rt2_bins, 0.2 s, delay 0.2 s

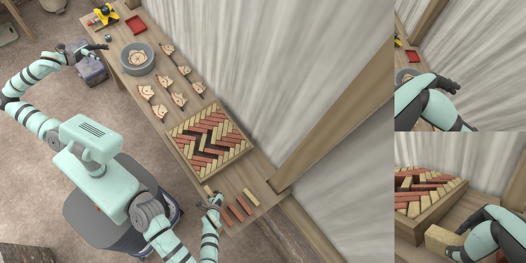R 299 -337 872, 13 56 -82, 97 -23 -1, 11, tips 12 22 104, 13 54 105, 5 37 57. L 377 331 1323, 56 -82 -10, -74 -55 38, 81, tips 13 10 103, 18 -89 104, 3 -89 105. Base. Camera 20 -487 2343, 30 26 -92, 65 -76 0

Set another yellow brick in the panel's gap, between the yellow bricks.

0 161 138 137 127 129 105 255 128 128 128 128 128 128 128 129 127 128 128 128 128 128 128 0 128 128 128 128 128 128 128 128 128 128 128 128
